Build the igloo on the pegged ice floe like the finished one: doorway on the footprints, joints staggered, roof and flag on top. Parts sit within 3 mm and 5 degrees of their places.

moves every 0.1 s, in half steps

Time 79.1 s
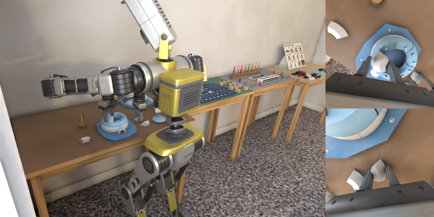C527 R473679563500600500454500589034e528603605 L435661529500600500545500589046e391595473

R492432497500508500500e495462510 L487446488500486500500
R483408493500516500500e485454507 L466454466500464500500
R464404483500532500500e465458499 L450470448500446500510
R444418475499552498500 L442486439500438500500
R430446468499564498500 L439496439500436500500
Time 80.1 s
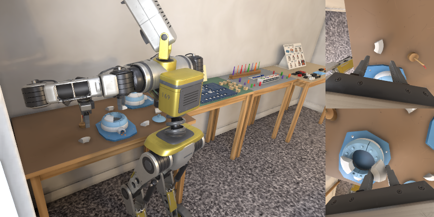C527 R447655551501600500534500594034e503595596 L410658503500600500455500589056e394588434

R478518490500520500500 L483558483500482500500
R492514497 L493548492500492500500
R500508500 L497532497
R501504502 L500518500
R500502500 L501510502
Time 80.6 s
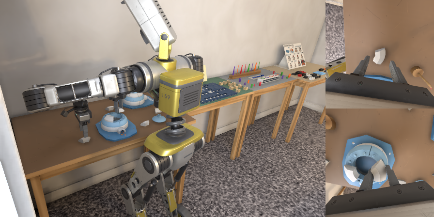C527 R444658550500600500543500590034e501597594 L407669501500600500447500585056e395591434

hold
hold
hold
R500506500 L500514500
R498514501 L501530502e496504511
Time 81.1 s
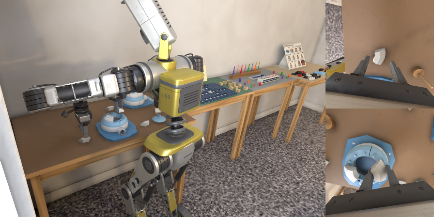C527 R444659550500600500542500591034e501597594 L407671501500600500447500585056e395592434

R498514501 L501538502
R500512500 L498536501
R500510500 L502530499
R500508500 L500520500
R500506500 L500510500
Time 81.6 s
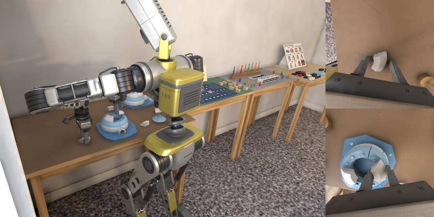C527 R444662550501600500542500591034e501599594 L408679501500600500447500585056e394594437

R500508500 L500504500500500500474
R500508500 L500502500
R500506500
R500504500
hold
L500500500500500500495
hold
hold
R500500500
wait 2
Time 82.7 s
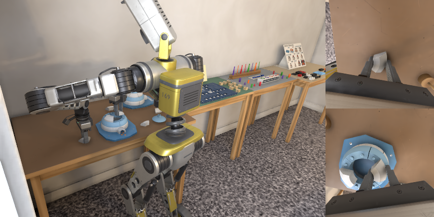C527 R444663550500600500542500591034e501600593 L408680501500600500447500585034e394595437

hold
R500502500500500500512 L501474502500502500500
L503444503500506500500
L512416511500516500500
R500498500 L521400519500528500500
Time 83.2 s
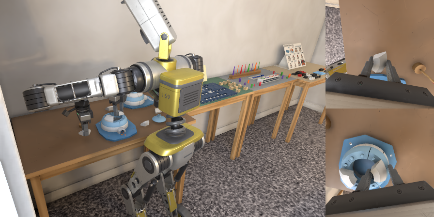C527 R444663550501600500542500591046e501600593 L409666503500600500454500589034e394591435

R500496500 L536406530500546500500
R500490500 L548424540500562500500
R500470500 L553450546499570498500e481488567
R498448507498496501500 L555470548499572498500
R482448540498478501500 L555486548500572500500
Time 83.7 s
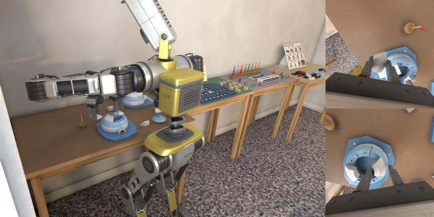C527 R444655551500600500539500592046e501596594 L422651514500600500512500599034e390587448

R465462573500458500510 L555496548500570500500
R453478596500446500500 L553500546500570500500
R452492603500440500500 L553500546500570500500e501502581
R450500604501438502500 L553500546500570500500e507496584
R449506603501438502500 L555502548500572500500
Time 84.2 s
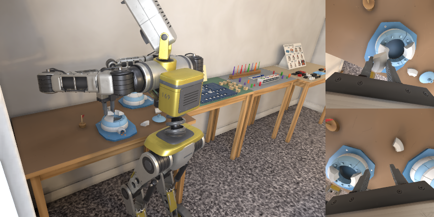C527 R432652574500600500495500600056e501591595 L435650526500600500566500575034e390588470

R452522600501440502500 L553502546502572499500
R457542590501446502500 L553504546502570499500
R470558566501460502500 L549506545500566500500
R480564541500474500500 L544508539500560500500
R490556519500486500500 L533512529500544500500
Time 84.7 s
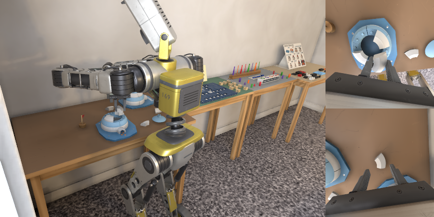C527 R422664595501600499454501589056e493596588 L450652538500600500599500517034e395590490

R494544505 L521516519502528499500
R498528501 L511514509502514499500
R500516500 L504510502
L500506500
R499502498
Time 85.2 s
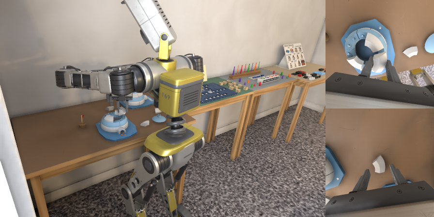C527 R422669596500600500453500588056e491599585 L452655540500600500600500508034e397592493

hold
hold
hold
R500514500 L500506500498502501500
R500530500 L499514498498504501500
R500538500 L499520498
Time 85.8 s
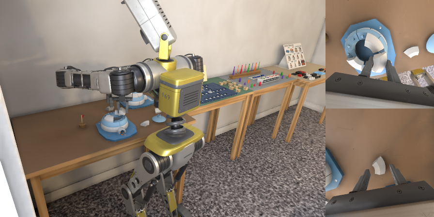C527 R422673596500600500453500588056e491601583 L452656540499600500600501507034e397592494

R500534500 L496520498
R500526500 L496518498
R502520499 L497516500e499498498
R500512500 L498512501e500500500
R500506500501500502474 L498508501e500502500
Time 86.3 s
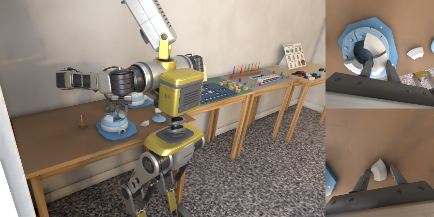C527 R422679596500600500453500588056e489604580 L451661540500600500600500507034e397594493

L500510500
L500508500
R498500501 L500508500
L500508500
R500500500500500500495
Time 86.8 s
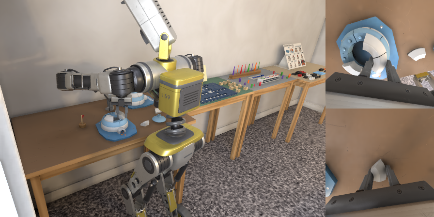C527 R421679595500600500453500588034e489604580 L451663540500600500600500507034e398595493

hold
R500500500
hold
L502502499500500500512
hold
L500500500
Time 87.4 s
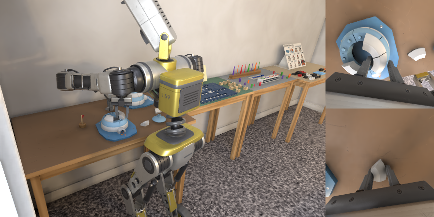C527 R421680595500600500453500588034e489604580 L451663540500600500600500507046e398595493

hold
R500496500
R502478499
R502454496 L500498500
R502426490 L502496499
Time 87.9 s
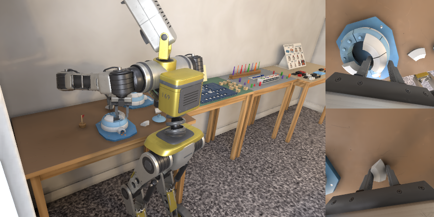C527 R422675595499600501453499588034e491602583 L451663540500600500600500507046e398595493

R506410479499498498500 L502492499
R510406460 L497472497501502502500
R514416437499496498500 L489454491500508500500
R519438415500494500500 L468458467500528500500
R523464401500492500500 L448474440500550500500
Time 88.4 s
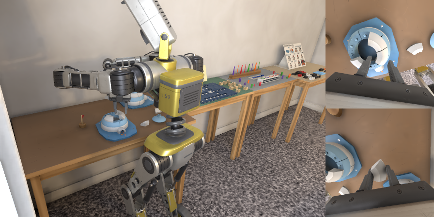C527 R425653582499600501450499587034e496591592 L448655537499600500600501497046e395590489

R523484392499492498500 L434488424500562500500
R523498392499492498500 L430498423500564500500
R523506398499492498500 L432506424498564501500e481482384
R521510411500494500500 L436514426497562500500e494484392
R514516437500496500500 L443526438498554501500
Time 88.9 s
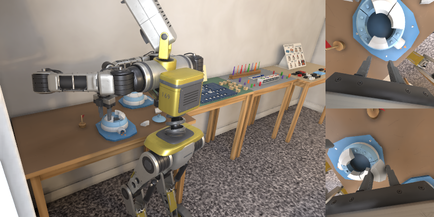C527 R431652555499600501444499583034e494591590 L430655516500600500582500443046e389585459

R508518461 L457538453500542500500
R503516482 L475540471500524500500
R500512494 L488534486498510501500
L496524495498504501500
L498514501
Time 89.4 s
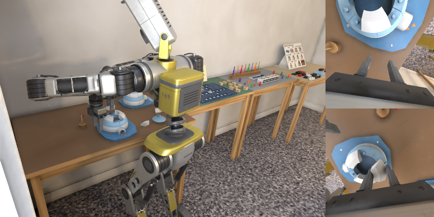C527 R432655550500600500444499583034e493593588 L424664509500600500568500427046e390588449

R500500500
L500502500
hold
hold
R500506500
R500514497500498500500
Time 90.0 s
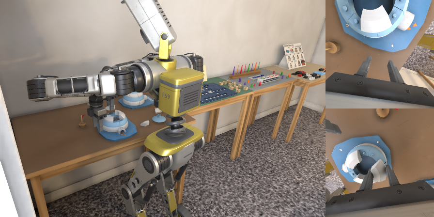C527 R432656550500600500444499583034e493593588 L424665509500600500568500427046e390588449

R500520497
R500520497
R502518496
R502516496
R502512499
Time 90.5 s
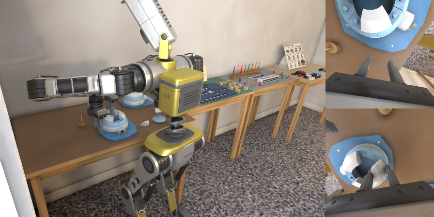C527 R433661548500600500443499582034e493596587 L424665509500600500568500427046e390588449

R501510502
R501508502
R500508500
R498508501
R500508500
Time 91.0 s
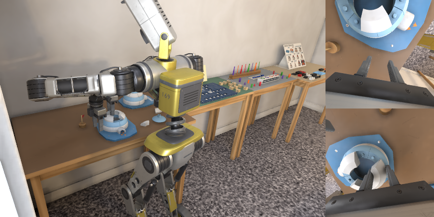C527 R433663549500600500443499582034e493597587 L424665509500600500568500427046e390588449

R500504500
hold
hold
R500500500
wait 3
R500500500500500500512
R500502500
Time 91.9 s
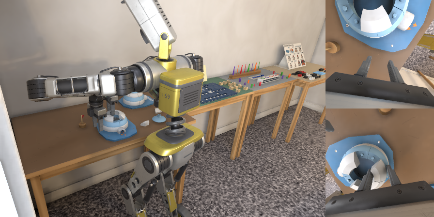C527 R433663549500600500443499582047e493597587 L424665509500600500568500427046e390588449

hold
hold
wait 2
R500498500
R500496500
R500484500
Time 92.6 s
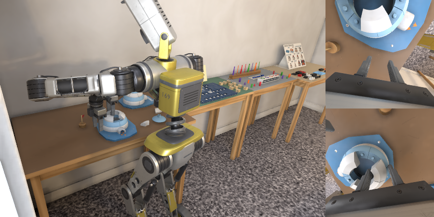C527 R433663549500600500443499582046e493597587 L424665509500600500568500427046e390588449

R500458500
R516442510 L500488500
R553452534500498500500 L501460502
R584470554499496498510 L516442512
R600486564499494498500 L553452536
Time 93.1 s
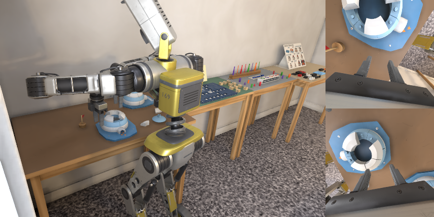C527 R445652557500600500441500581056e502591596 L426656511499600500568501427046e390586449

R605496566500494500500 L584472557500500500510
R606502567500494500500 L600486567e504506639
R606502567 L604494568e522510648
R606502567499496498500 L604500568e539514646
R605502566500494497500 L604502568e551516635
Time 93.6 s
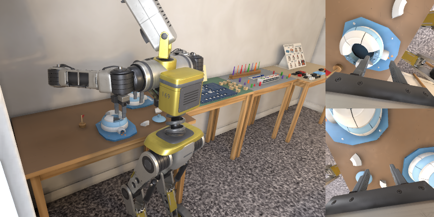C527 R471651573499600500438499578056e534588609 L450654527499600500568500427056e393587485

R605502566500494497500 L603500570e562516624
R603508564500494500500 L603504570e574518613
R602524563500494500500 L603516567e582524601
R588542556 L592530560e581528581
R564560540500498497500 L570548548e566532554
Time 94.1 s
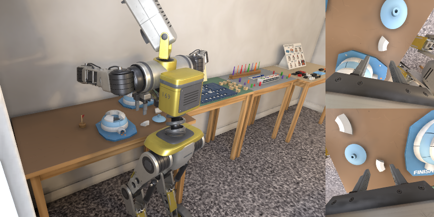C527 R497657590499600500434500575056e566587607 L477657546499600500568500427056e413593514

R537564524 L546558532e549534532
R518554511 L522554516
R507538505 L507540505
R501524502 L501524502
R500512500 L498512501
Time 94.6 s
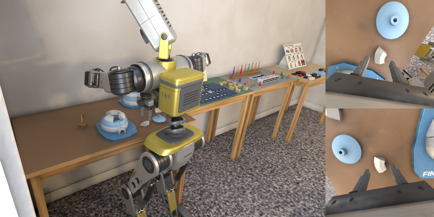C527 R503669594500600500434500575056e570591606 L484669550499600500568501427056e420600519

hold
L499502498
hold
hold
L500514500499500498500
L500530500
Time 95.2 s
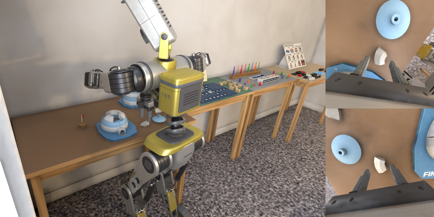C527 R503670594500600500434500575056e570591606 L483672550500600500568500427056e420601518

L500536500
L501536502
L500528500
L500520500
L500512500
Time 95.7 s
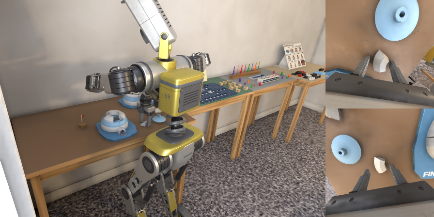C527 R503670594500600500434500575056e570591606 L484679550500600500568500427056e422605518

R500502500 L500506500500500500474
hold
R500500500500498500500
hold
hold
L500500500500500500495
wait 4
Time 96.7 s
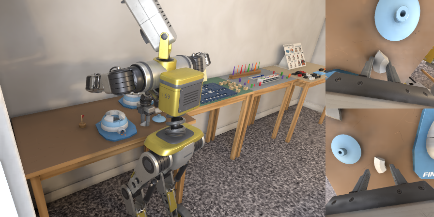C527 R503670594500600500433500574056e570591606 L484680550500600500568500427034e422606518

L500494500
L498472501
L494446500500498500500
L483416496500494500500e475452498
L468398493500486500500e461440489
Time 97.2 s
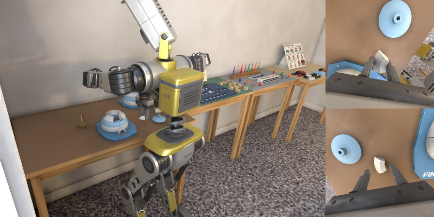C527 R503670594500600500433500574056e570591606 L481666550500600500571500429034e419600517

L443402489500474500500
L416420483500462500500
L395450480498452501500
L383478477497446500500
L376494476500444500500
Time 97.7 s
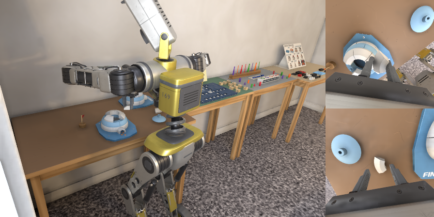C527 R503670594500600500433500574056e570591606 L455651544501600500593499463034e402590501

L377500474500444500500
L384506476498446501500e460490411
L395510480498452501500
L422514486500464500500
L450518491500476500500
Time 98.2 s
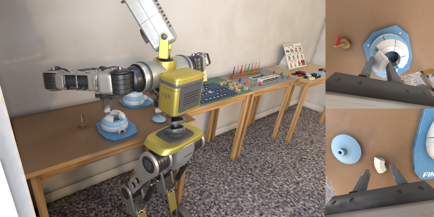C527 R503670594500600500433500574056e570591606 L429653539501600500600499505034e391589478

L478516496
L493512498
L500506500
hold
hold
L500500500
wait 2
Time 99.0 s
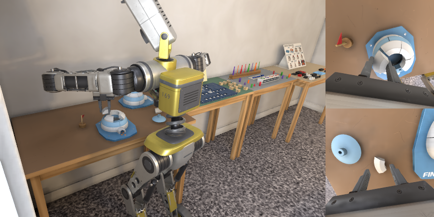C527 R503670594500600500433500574056e570591606 L427655538500600500600500507034e391590477

R500516500 L500506500500498500500
R500530500 L503514500
R501536502 L504520499
R501534502 L504520499
R502528499 L503518500
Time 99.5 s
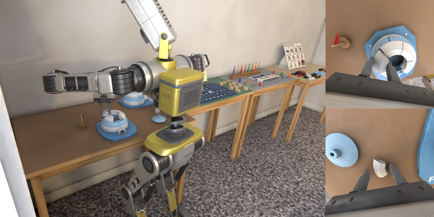C527 R503676594500600500433500574056e568594606 L428658538500600500600500508034e391592477

R500520500 L504516502
R500512500 L503512500
R500506500500500500474 L502510499
L500508500
L500508500
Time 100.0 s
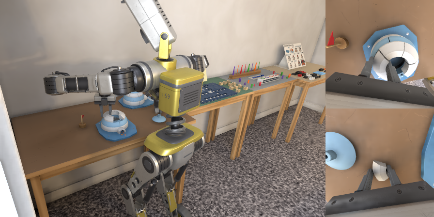C527 R503680594500600500433500574034e567595606 L428662538500600500600500508034e392594477

L500508500
L500508500
R500500500500500500495
hold
hold
L500500500
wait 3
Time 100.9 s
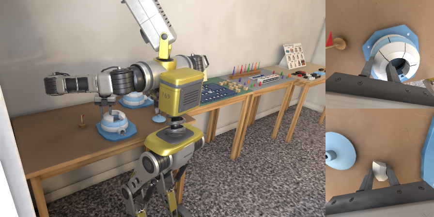C527 R503680594500600500433500574034e567595606 L428663538500600500600500508034e392594477

L500500500500500500512
hold
hold
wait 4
L500496500
L498486501501498502500
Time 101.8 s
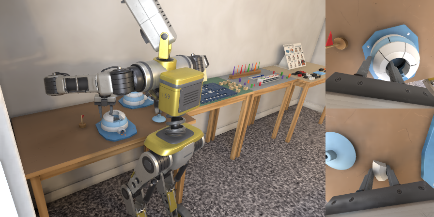C527 R503680594500600500433500574034e567595606 L428663538500600500600500508046e392594477

L496466501501492502500
R500490500 L490456501500478500500
R499464498 L480468499500456500500
R495434494 L472484498500438500500
R486408483 L466492498500430500500
